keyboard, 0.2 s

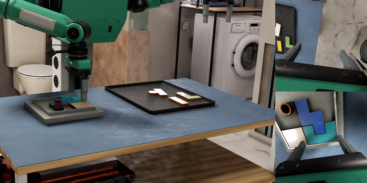R -187 423 1505, 0 100 0, -52 0 85, 93. L 334 194 1889, 0 100 0, 86 0 51, 110. Camera 476, 1 26 96, 100 -4 0

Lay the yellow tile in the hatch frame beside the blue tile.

R> d28 r22 w7
